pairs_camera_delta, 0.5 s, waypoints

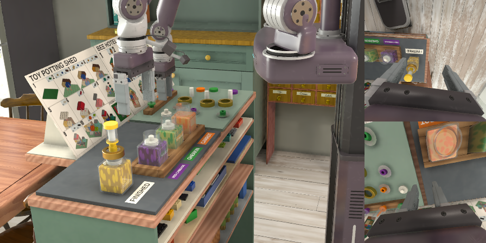R -58 -92 1759, 5 93 35, -36 35 -87, 36. L -106 -45 1191, 4 93 36, -48 33 -81, 94. Base. Camera 1534, -4 -93 -36

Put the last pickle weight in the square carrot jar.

R: position x=-5 y=+12 z=+128 rotation rx=+0.1 ry=-0.1 rz=+0.4 | L: position x=+0 y=-1 z=+1 | base forward=+0 left=+0 turn_left=+0.0
